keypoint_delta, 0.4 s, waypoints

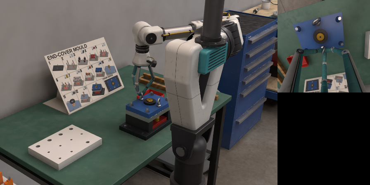R 29 743 1593, 0 100 0, -99 0 -15, 0, tips 0 -7 197, 4 3 197, -4 6 197. Base. Camera 1735, 1 42 91, 100 -3 0

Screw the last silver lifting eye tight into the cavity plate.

R501499500498501477506501523t500510496i485490493m513488493 B499499500
